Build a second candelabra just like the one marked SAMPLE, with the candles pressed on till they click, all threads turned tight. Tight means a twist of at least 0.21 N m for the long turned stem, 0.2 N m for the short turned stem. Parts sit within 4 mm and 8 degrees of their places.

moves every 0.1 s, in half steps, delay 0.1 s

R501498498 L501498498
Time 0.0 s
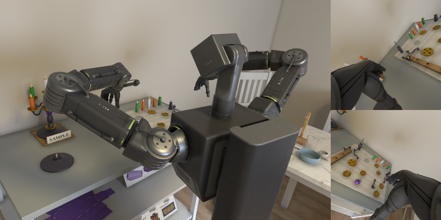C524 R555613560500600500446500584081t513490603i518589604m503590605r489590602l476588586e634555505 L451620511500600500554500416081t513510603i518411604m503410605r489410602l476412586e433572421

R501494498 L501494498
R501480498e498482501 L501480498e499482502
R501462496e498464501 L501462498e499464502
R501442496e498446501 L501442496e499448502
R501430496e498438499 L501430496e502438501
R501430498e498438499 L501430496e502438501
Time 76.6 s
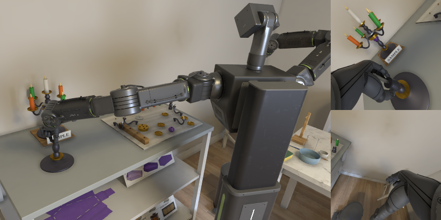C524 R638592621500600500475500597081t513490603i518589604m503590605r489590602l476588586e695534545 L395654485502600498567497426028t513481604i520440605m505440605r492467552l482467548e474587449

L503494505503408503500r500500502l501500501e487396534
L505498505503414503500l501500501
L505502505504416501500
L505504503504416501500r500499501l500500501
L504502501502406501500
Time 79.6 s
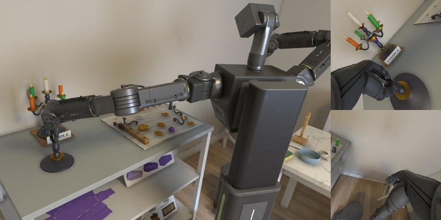C524 R638592621500600500475500597081t513490603i518589604m503590605r489590602l476588586e695534544 L395654485501600498553498415019t515476604i521444605m505444605r492465548l482466543e474587450

L502498499502506501500t500502500i500499500m500499500
L503496497500450500500t500502500i500498500m500498500
L503494497499406502500t500503500i500498500m500498500
L503492497499390502500t500502500i500498500
L502490501501392504500e511402482
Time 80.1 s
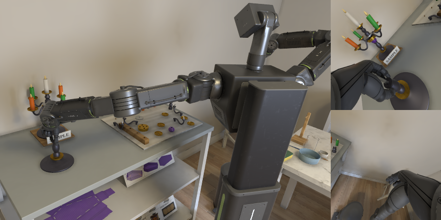C524 R638592621500600500475500597081t513490603i518589604m503590605r489590602l476588586e695534544 L395655485502600498556497417025t515480604i521442605m505442605r492467549l482467544e474588450

L501492502503400505500e492394521
L503496505503408505500i499502499e482394551
L504500507506414502500i499501499
L507502506504416501500t499500500i499500500r500500502l500500501e478438565
L505502503504408501500m500499500r500499504l500499503
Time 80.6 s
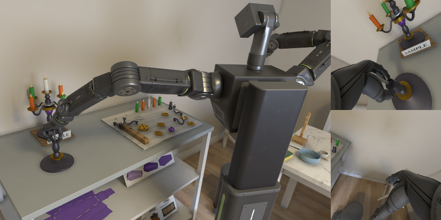C524 R638592621500600500475500597081t513490603i518589604m503590605r489590602l476588586e695534545 L395654485501600499597499476027t515481604i520441605m505442605r492467549l482467544e473568453

L502500499501392502500t498500500l500500503
L499498498501376504500
L499496498499366504500r500500503l501501503
L499496496499368504500t499497500i500504500m500504500
L503496497498386501500t500496500i500505500
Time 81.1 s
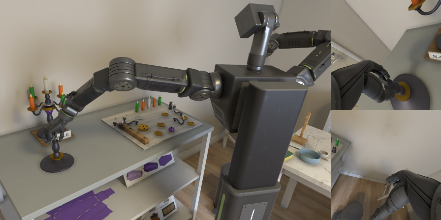C524 R638592621500600500475500597081t513490603i518589604m503590605r489590602l476588586e695534544 L395654486501600501591499541027t513481604i520441605m505441605r492466553l482467548e469568461

L505498497500412500500i500505500m500504500
L505498497500446500500t501501500i500505500m500504500
L505498497500480500500t501499500i500501500m500501500
L505498497500516500500t501490498i499504499m500503499r499500499l500499499
L504498499500552500500t501483496i499506498m500506498r499500497l500500498
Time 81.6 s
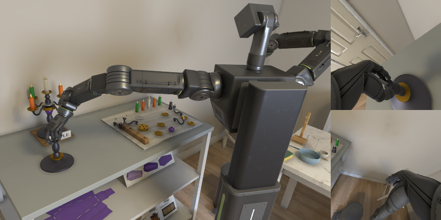C524 R638592621500600500475500597081t513490603i518589604m503590605r489590602l476588586e695534544 L394654485500600500556500583023t513480604i520446606m505445605r492466555l483468550e466576468

L502498499500588500500t501485496m500506497
L502498499500614500500t500484495i499508497m500507497l501500498
L503498497501630498500t500483495i499509497m499508497r500500498l501499498
L505498497501632498500t501481494m499508497r500500498
L505498497500618500500r500500498l500500498
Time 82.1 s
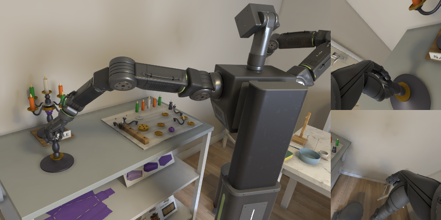C524 R638592621500600500475500597081t513490603i518589604m503590605r489590602l476588586e695534544 L395654486501600500594499534019t513478604i520447605m505446605r491466552l483467547e469567462

L503498497500602500500t500481494r500500498l500500498e514492473
L502496494501588502500i498510497r500500498e516522455
L500496494501584502500
L500496494501586502500m500509496r500499498l500499499
L501498496501588502500
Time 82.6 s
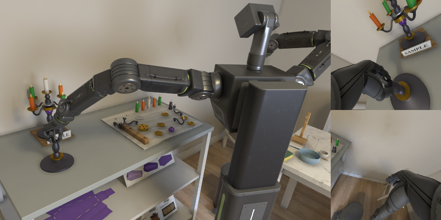C524 R638592621500600500475500597081t513490603i518589604m503590605r489590602l476588586e695534544 L395654485501600499595498469019t514477604i520446605m504446605r492466549l482467544e473567455

L503500497502600501500t497482494l500499499
L502500499502614499500t496483494m500507497
L502500499504618499500t498492498i499505499m500504499
L504500501504606501500t500501500i500501500m500501500
L502498501505578503500t501502500i500499500m500499500l500500501
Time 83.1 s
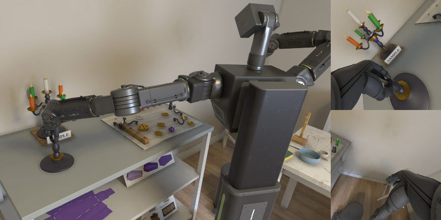C524 R638592621500600500475500597081t513490603i518589604m503590605r489590602l476588586e695534544 L395654485502600498560497420019t515476604i520444606m504445605r492465548l482466543e474587450

L502496501503546503500t500503500
Lt500503500i500499499m500498499
Lt500503500i500498500m500498500
Lt500502500i500498500
Li500498500r500500501l500501500
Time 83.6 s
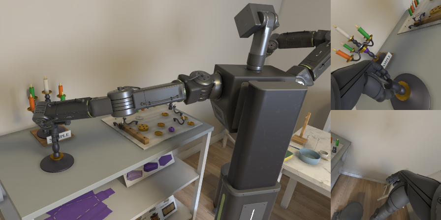C524 R638592621500600500475500597081t513490603i518589604m503590605r489590602l476588586e695534544 L395654485500600500530500404026t516480604i520442605m504442604r492465548l482466544e470592458

Lt498500500m501499500r500501504l501502502
Lr500501503l500500503
L502498499500496500500t498500500l501500503
L502500499500476500500m500499501r500500502l500500502
L503500497500452500500i499500500
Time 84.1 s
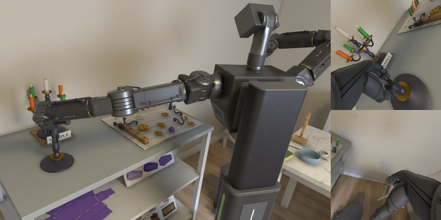C524 R638592621500600500475500597081t513490603i518589604m503590605r489590602l476588586e695534545 L395654486500600500531500405028t514481604i521440605m505441605r492466551l482466547e470592458

L501498496498416499500l500500501
L501494496499394502500r500500502l500500501
L502490499501390502500l500500501
L504490501503398505500r500500502l500500501
L505492503503408503500r500500502l501500501
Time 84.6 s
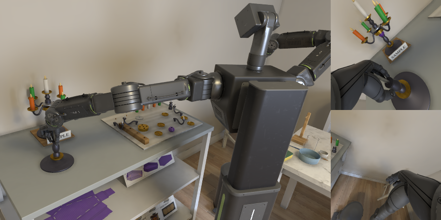C524 R638592621500600500475500597081t513490603i518589604m503590605r489590602l476588586e695534545 L394654484501600498578498437028t513481604i520440605m505440606r492466554l482467549e475583448

L505498505503414503500e480400557
L505502505504416501500
L505504503504416501500l500500501
L502502501502406501500
L501498498501390502500
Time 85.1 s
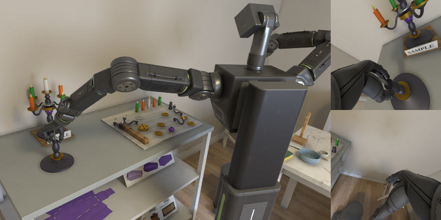C524 R638592621500600500475500597081t513490603i518589604m503590605r489590602l476588586e695534545 L395654486502600500599498490028t513481604i520440605m505440606r492466556l482467550e472566456

L499496498499374504500
L499494496499364504500
L501496496499370504500t499496501i500505500m500506500
L503498497499388502500
L505500497498420499500i500505500m500506500
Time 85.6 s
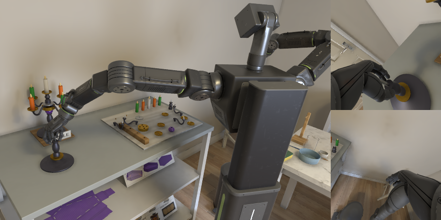C524 R638592621500600500475500597081t513490603i518589604m503590605r489590602l476588586e695534544 L394654486500600501575499566025t513480605i520442605m505443606r492466556l482467550e468571463

L505498497498452499500t500501500i500505500m500501500
L505498497500490500500i500505500
L504498499500524500500t502489498i500503499m500505498r500500499l500500499
L502498499500564500500t502481495i499506498m500509497r500500497l500500498
L502498499500600500500t502481495m500508497l501500498
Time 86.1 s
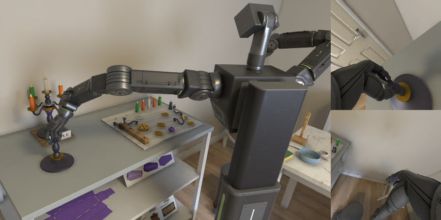C524 R638592621500600500475500597081t513490603i518589604m503590605r489590602l476588586e695534544 L395654485500600500562500579021t512479605i520446606m505446606r492466555l482467550e466575467

L502498499500626500500i499507498m500508497l501500498
L502498499501642498500t501482494i499508497r500500498l501500498
L504498499501636498500t501480494i499509497m500509496r500500498
L504498499502618501500t501478493i498510497m500511496r500500498l500500498
L503496497501598502500i498511496m500512495r500500498l500500498e515502467
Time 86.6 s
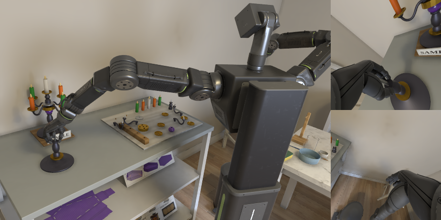C524 R638592621500600500475500597081t513490603i518589604m503590605r489590602l476588586e695534545 L395654485502600500600498508019t513476605i520445605m505446606r492466552l483467547e471566459

L501496496501584502500t500479493i498512496r500500498
L499496496501582502500r500500498l500500498
L501496496501588502500
L502498499502594501500
L504500501502594501500t499489497i499506499m499506498
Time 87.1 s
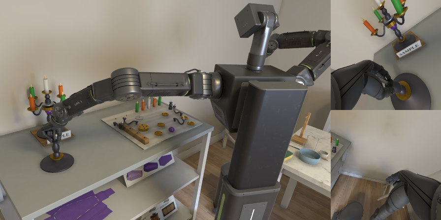C524 R638592621500600500475500597081t513490603i518589604m503590605r489590602l476588586e695534544 L395654485501600499587499451018t515476605i521445605m506446606r492467549l482467544e474573450

L504500501504590499500t499500500i500501500m500499500r500500501l500500501
L504498501504572501500t499501500i500499500
L504498501502546501500t499502500i500499500m501499500
Lt499503500i500499500m500499500
Lt499503500i500498500m500498500
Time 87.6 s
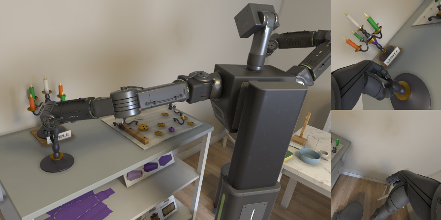C524 R638592621500600500475500597081t513490603i518589604m503590605r489590602l476588586e695534545 L394654485500600500555499417022t514478605i521443606m506444606r492467550l482467545e474588450

Lt499503499i499497499m500495499r500500502l500500501
Lt499502500r500500503
Li499499500m500498500r500500503l500500501
L502498499500488500500t499500500r500499503l500500501
L502498499500468500500r500499503l500500501
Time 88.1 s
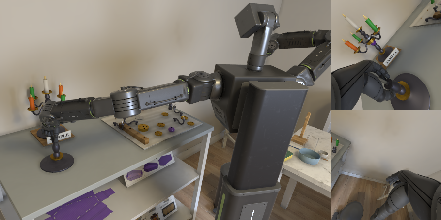C524 R638592621500600500475500597081t513490603i518589604m503590605r489590602l476588586e695534545 L395654485500600499552499415030t513482605i520440605m506439605r492467553l482467546e474589450

L503498497500442500500m500501500r500500502l500500501
L503496497500422500500l500500501
L502494499501412502500l500500501
L502494501501408502500l501500503e491398527
L503496503503410503500
